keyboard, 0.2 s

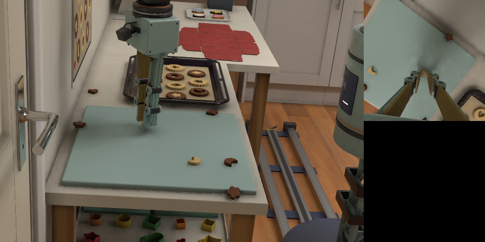R -43 546 1329, 0 100 0, -49 0 87, 24. Camera 1399, 3 39 92, 100 -7 0

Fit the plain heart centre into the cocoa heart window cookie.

> d3 r11 w20 e6 x2
